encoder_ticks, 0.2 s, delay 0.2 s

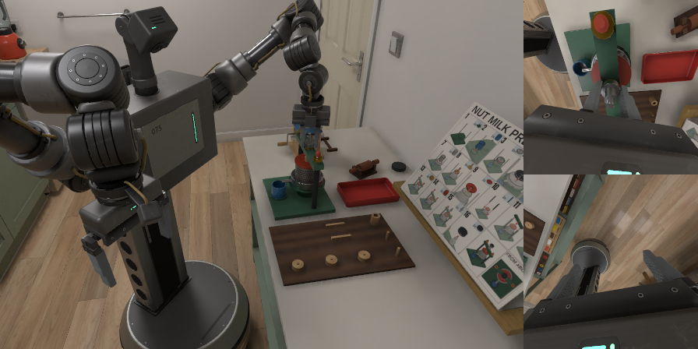R joints -17 142 34 109 -76 48 139, 423 -387 344, 0 0 -100, 0 -100 0, 110. L joints 139 42 -122 128 -70 29 104, 413 293 214, 0 0 -100, 92 38 0, 31. Torso joints 644. Base. Camera 810 -620 768, -44 70 -56, 85 53 -2
1856,3667,2436,3286,1182,2596,3631,110,3629,2527,654,3510,1246,2379,3228,31,644,0,0,2048

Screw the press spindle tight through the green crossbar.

1856,3667,2436,3285,1181,2596,3630,110,3635,2522,645,3510,1253,2380,2624,2,643,0,0,2048
